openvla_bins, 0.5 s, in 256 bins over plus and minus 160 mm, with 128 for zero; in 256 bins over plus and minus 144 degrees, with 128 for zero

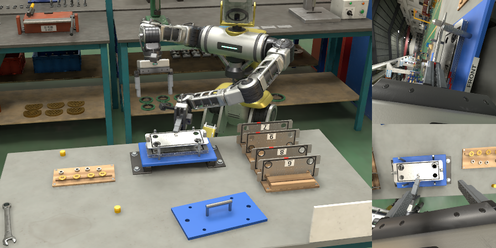R -116 -116 1852, 4 98 19, -94 10 -32, 110. L -38 30 1929, -18 57 -80, -3 81 58, 3. Base. Camera 1002, 1 -89 -45

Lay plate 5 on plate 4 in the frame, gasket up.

128 128 128 128 128 128 255 128 141 135 128 128 128 42 128 128 128
